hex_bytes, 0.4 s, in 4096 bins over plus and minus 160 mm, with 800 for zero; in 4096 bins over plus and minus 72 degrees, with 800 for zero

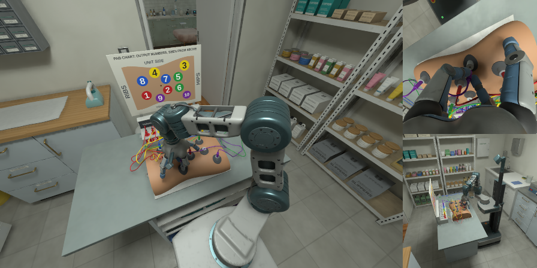R -91 549 373, 8 99 7, -67 0 74, 5, tips 0 -11 156, 98 0 156, 0 13 157, -97 0 156. Base. Camera 1567, 0 71 70, 100 0 0

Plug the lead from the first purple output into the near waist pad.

80A7F88317FE7EB7F3FFF8007748597F58008108008BC89880A80080C800800800
